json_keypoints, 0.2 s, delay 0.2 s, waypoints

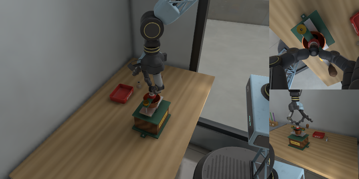R 573 126 227, 0 0 -100, 71 -71 0, 20, tips 0 -23 158, 30 121 160, 0 20 160, -30 123 158. Camera 366 763 767, 32 -70 -63, -93 -37 -6
{"arm": {"points": [573.0, 126.0, 346.6, 559.1, 139.9, 226.6, 587.3, 111.7, 226.7], "thumb": [0.0, -23.0, 158.3], "index": [30.3, 121.2, 160.2], "middle": [0.0, 20.2, 160.2], "ring": [-30.3, 123.2, 158.4]}}

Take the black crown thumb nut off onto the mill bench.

{"arm": {"points": [573.6, 126.4, 346.6, 565.5, 134.6, 226.6, 582.3, 117.7, 226.6], "thumb": [0.0, -19.8, 155.8], "index": [30.3, 122.1, 159.2], "middle": [0.0, 13.3, 156.8], "ring": [-30.3, 122.2, 159.4]}}
